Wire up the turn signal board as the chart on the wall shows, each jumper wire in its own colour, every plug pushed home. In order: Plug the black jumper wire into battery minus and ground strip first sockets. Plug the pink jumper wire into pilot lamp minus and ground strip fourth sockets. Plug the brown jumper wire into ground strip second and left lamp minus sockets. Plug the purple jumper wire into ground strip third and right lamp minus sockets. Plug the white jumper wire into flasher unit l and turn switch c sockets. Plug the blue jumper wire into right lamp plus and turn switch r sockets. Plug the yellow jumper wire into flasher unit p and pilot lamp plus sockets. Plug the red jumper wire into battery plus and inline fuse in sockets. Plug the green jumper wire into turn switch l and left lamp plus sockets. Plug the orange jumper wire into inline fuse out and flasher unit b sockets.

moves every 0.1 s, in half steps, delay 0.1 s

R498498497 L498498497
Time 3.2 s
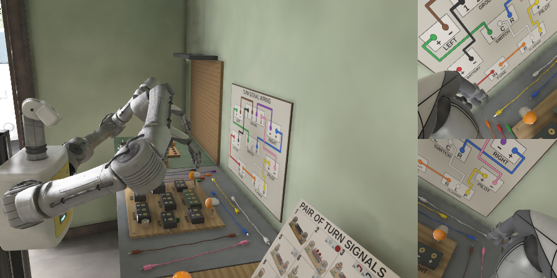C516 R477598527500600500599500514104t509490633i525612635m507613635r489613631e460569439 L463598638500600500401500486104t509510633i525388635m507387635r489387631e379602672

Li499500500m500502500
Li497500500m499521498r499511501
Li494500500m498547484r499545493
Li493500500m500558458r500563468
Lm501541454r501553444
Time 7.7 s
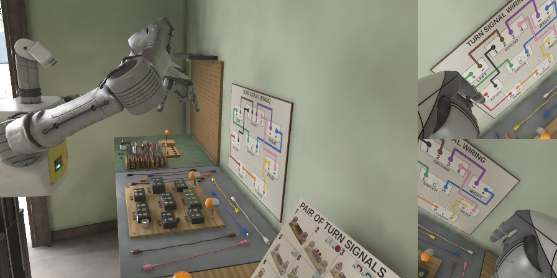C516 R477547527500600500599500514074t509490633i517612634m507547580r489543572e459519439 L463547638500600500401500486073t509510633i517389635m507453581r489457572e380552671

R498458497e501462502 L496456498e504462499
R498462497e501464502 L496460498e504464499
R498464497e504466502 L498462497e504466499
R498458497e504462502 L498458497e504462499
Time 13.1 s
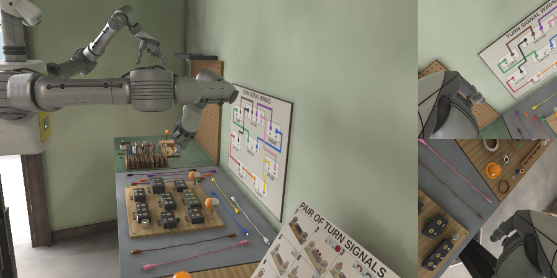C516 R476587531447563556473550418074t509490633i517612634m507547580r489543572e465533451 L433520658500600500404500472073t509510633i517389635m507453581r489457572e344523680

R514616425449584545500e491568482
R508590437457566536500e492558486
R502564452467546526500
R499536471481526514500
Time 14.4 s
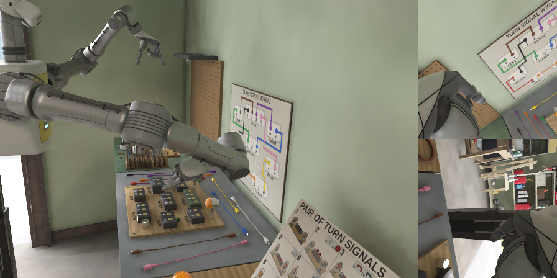C516 R480613515461571559416500446074t509490633i517612634m507547580r489543572e463546446 L433520658500600500404500472073t509510633i517389635m507453581r489457572e344524680

R496498498
hold
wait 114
R498498504500502500500 L500510500499496498500
R495498511500504500500t501504501i500493502 L504522502496492498500t500496501i499502501
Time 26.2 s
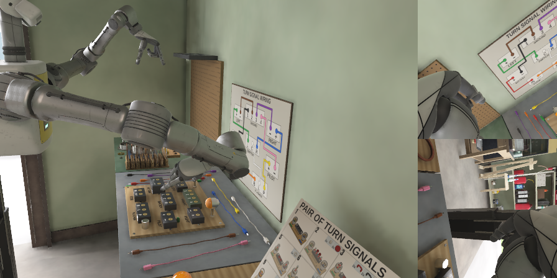C516 R479613515462571559416500446074t509490633i517612634m507547580r489543572e463546446 L433520658500600500404500472073t509510633i517389635m507453581r489457572e344524680

R494498522502508499500t501507501i499489502 L509540508493486498500t501493501i499505501
R491498532502510499500t501510500i499487501 L514556512492480496500t502490501i500509501
R489498543500514500500t502510500i500489500 L519576516491474494500t502490500i500510500
R488498548501518502500t501510500i500490500 L523590521490470493500t501491500i500510500
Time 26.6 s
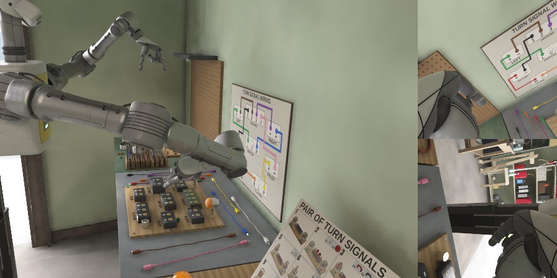C516 R479613521465571561413500451058t510499634i516599636m507547580r489543572e464547447 L436530660502600495408500461060t510501634i516397636m507453581r489457572e341529681

R487498554501518502500t501510500i500490500 L525598521487468492500t502491500i500509500
R487498557502518499500t502510500i500490500 L525602521487466492500t502490500i500510500
R487498557502520499500t502510500i500489500 L525604521488466491500t502490500i500510500
R487498554500520500500t502510500i500489500 L525604521490466490500t502491500i500509500
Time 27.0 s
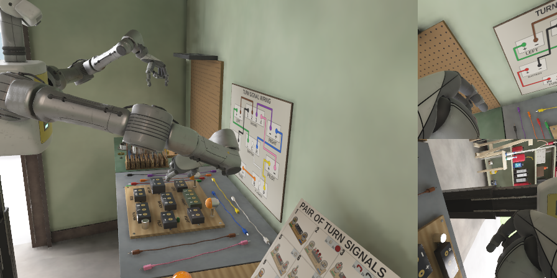C516 R477613533473571565407500462040t512511634i516587636m507547580r489543572e464549449 L442550665509599487420500440041t512489634i516410636m507453581r489457572e339541681

R487496554500518500500t502510500i500489500e504504522 L527602520492466489500t502491500i500509500
R487496557502518499500t501508500i500494500e505504524 L527602520491464487500t501492500i500510500
R487496557502520499500t501507500i500494500e503506518 L527604520491464487500t501492500i500511499
R487498557503520500500t501508500e501514519 L525606521493466488500t501492500i500507499
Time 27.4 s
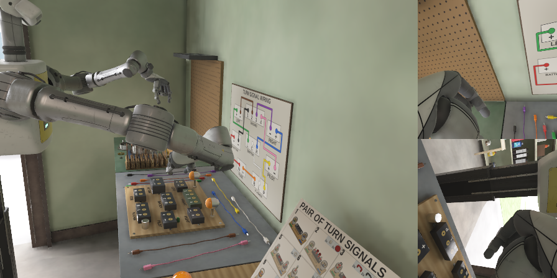C516 R475613545483571568403500475023t514522634i516576636m507547580r489543572e465549453 L449572670521596483437500422025t514479634i516422636m507453580r489457572e339557679

R489496555503518500500t500502500i501493499r500500499e503512525 L527602520495466486500t502491500i500506500
R486498555502518499500t500499500i500498499 L526602518494466485500t501497500i500504500
R486498555502518499500t500501500 L527604517494464485500t501496500i500504500
R487496557502520499500i499499500 L526604518495464486500t500498499i500503499r500500499
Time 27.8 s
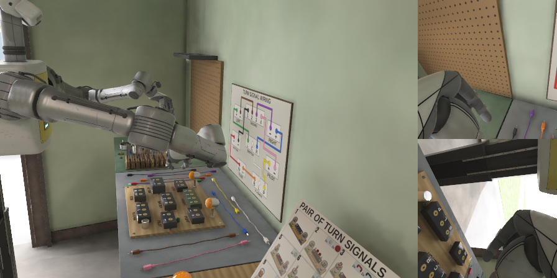C516 R473612558492571570401500488017t514526634i517570635m507547580r489543571e465551457 L455594675534593484458500409013t515471634i517429636m507453580r489457572e342575673

R487496557500520500500t501510498i501491498m500500498r500501498 L529604519497464485500t501491498i501509498m500500498r500500497
R489496555500518500500t500502500i499501500m500500501r500500501 L529604519498466484500t500499500i499500500m500500499r501500500
R487498557503518500500m500500501r500500501 L527604517500466483500t500497499i500503499r501500500
R486498555503518500500i499506501 L527602517501464484500t499503501i499496501m500500501r500500501e535574442
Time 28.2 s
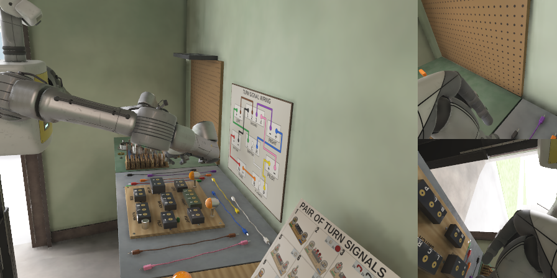C516 R472612570501571570400500502010t515531633i517568634m507547580r489543571e465552462 L462616679547588491481500402006t516466633i517434635m507453579r489457571e346592663

R486496555502520499500 L529604516501464484500e541566440
R489496555502520499500 L530602518501464484500e547562438
R487496557502518499500 L529602516503466483500e549558435
R487496554500518500500 L528596514504466485500e554548435
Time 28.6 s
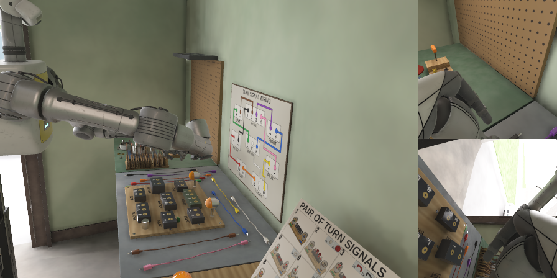C516 R470612583511571570401500516014t515529634i516571635m507547580r489543571e466553468 L468638684557582503506500400010t515468634i516431635m507453580r489457571e353605651

R489496545500516500500 L524582512503470488500e555534443
R490498534502512499500 L520566510503476488500e552524452
R491498524502508499500 L515546507503482490500
R493498515502506499500 L511530505502488493500
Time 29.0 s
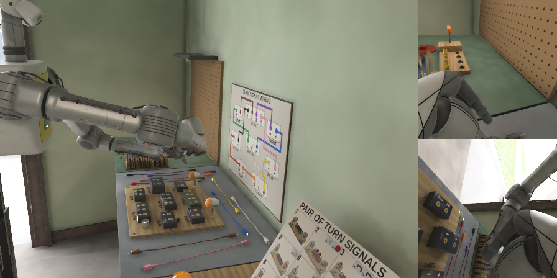C516 R468612592518571568403500526014t515529634i516571635m507547580r489543571e466553474 L473655687562577516525500403010t515468634i516431635m507453580r489457571e361611641

R496498505 L504512502
R497496500 L500502500500498500500
L499496498
hold
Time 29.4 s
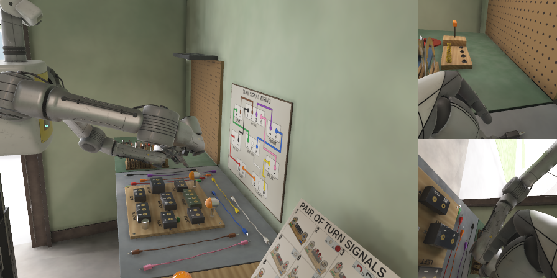C516 R468612594520570568404500527014t515529634i516571635m507547580r489543571e466553474 L474657688563576519529500404010t515468634i516431635m507453580r489457571e363611639

hold
hold
L498496497
L495494496
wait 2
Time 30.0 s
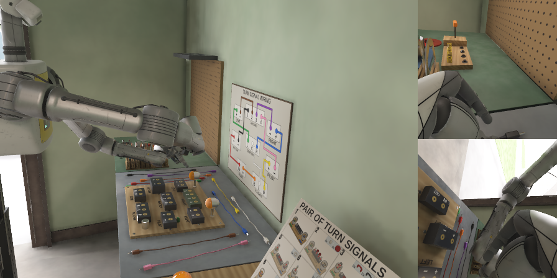C516 R468612594520570568404500527014t515529634i516571635m507547580r489543571e466553474 L474657688562576519529500404010t515468634i516431635m507453580r489457571e363612640

L499496498
R499500496
L502498499
R498498497 L508504501
L520510503
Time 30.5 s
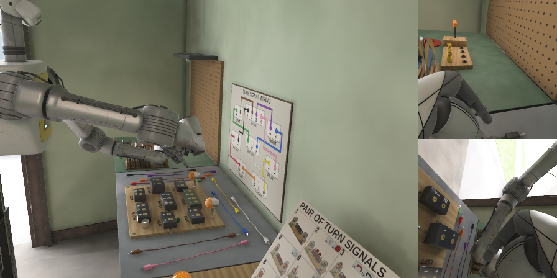C516 R468612594520570568404500527014t515529634i516571635m507547580r489543571e466553474 L474658688562576519529500404010t515468634i516431635m507453580r489457571e364611639

L532518506
L536522508502498499500
L529522506
L518520504t500497500i500502500
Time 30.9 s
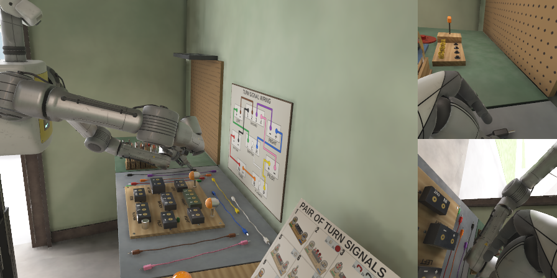C516 R468612594520570568404500527014t515529634i516571635m507547580r489543571e466553474 L481663690562576520530500405010t515468634i516431635m507453580r489457571e373610636

L508512501500500500500t501495500i501504500
L502506499i501505500
L499500498t501496500i501505500
Lt501496500i500504500
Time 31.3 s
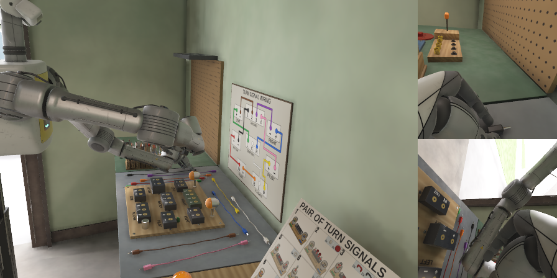C516 R468612594520570568404500527014t515529634i516571635m507547580r489543571e466553474 L483665691562576520530500405003t516463634i517436635m507453580r489457571e375609635

Li500505500
Lt500498499i500503499
Lt501491497i502510496m500500498r500500498
Lt501485495i502515494m500500496r500500497
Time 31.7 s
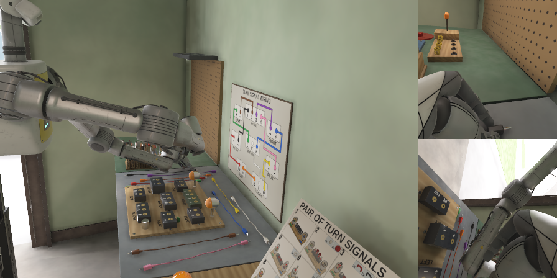C516 R468612594520570568404500527014t515529634i516571635m507547580r489543571e466553474 L483665691562576520530500405001t516463634i517438635m507453580r489457571e375609635

Lt500490497i501508497r500500497
Lt500492498i501506498m500500497r500500497
Lt500492498m500500497r500500497
L498494497t500492498m500500497r500500497
L496488495t500492498m500500497r500499497
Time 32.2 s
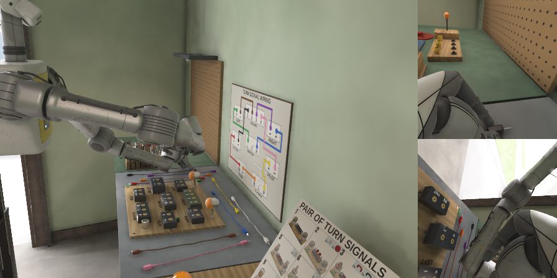C516 R468612594520570568404500527014t515529634i516571635m507547580r489543571e466553474 L483665691562576520530500405000t516462634i517438635m507453575r489457566e375610635

L494476495t500492498m500500497r500499497
L491462494t500492497m500500497r500499497e491494514
L487452492500502500500t500492497m500500497e483494520
R497498500 L481442487500506503500t500493497m500500497r500499498e472496526
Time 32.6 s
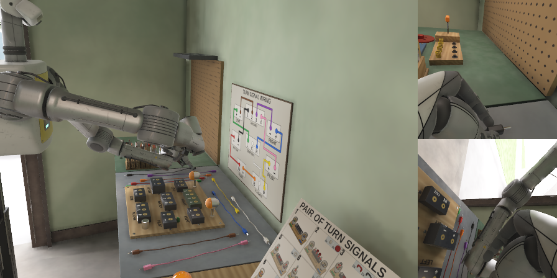C516 R468612594520570568404500527014t515529634i516571635m507547580r489543571e466553474 L482660690562576520530500405000t517462634i517438635m507452571r489455562e371609638

R496498505 L472432486498512504500t500491497i501509497m500499497e461496531
R494498509 L464428482499518506500t500489497i502511496r500498499e448492538
R494500512 L457430479499524508500t500487496i502513495e442486543
R493500515 L449432478500530510500t501485495i503515494e434478549
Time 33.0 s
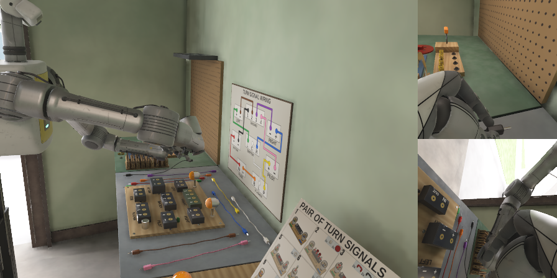C516 R467612596519570568404500527014t515529634i516571635m507547580r489543571e466553476 L476647687561578513520501402001t517462634i517438635m507451568r489454560e360608646

R493500518 L445434476498534511500t501483494i503516494e429470552
R491500519 L443436473498536511500t501482493i503517493e429462555
R491502519 L443434473499538513500t501482493e431452555
R491500519 L443434473499538513500t501482494e436444555
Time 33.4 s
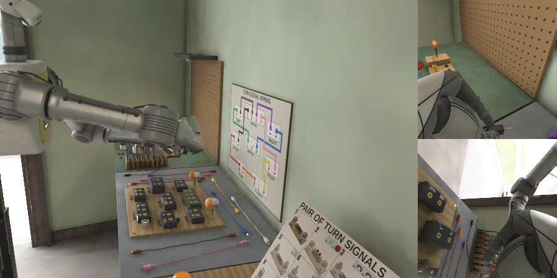C516 R466612600519570568404500527014t515529634i516571635m507547580r489543571e465554480 L464634682557582499497501400000t517461633i518439635m507451568r489453560e344601657

R491500519 L444434471501538512500t501483494e439436552
R491500519 L443434470502538513500t501483494
R493500520 L444434471502538513500t501482494
R493502520 L444436471502538513500t501482494
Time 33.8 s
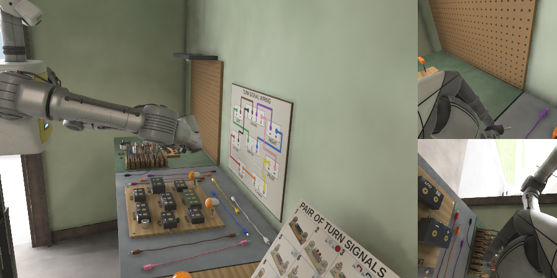C516 R465613605519570568404500527014t515529634i516571635m507547580r489543571e465554485 L452621676547587487471501404000t517461634i517439635m507451568r489453560e331587667

R493502518 L444434471504538512500t501482494
R491500519 L443434470505538511500t501482493
R491500519 L443434470505538511500t501482493e448392533
R491500519 L443434470505538511500t501482493
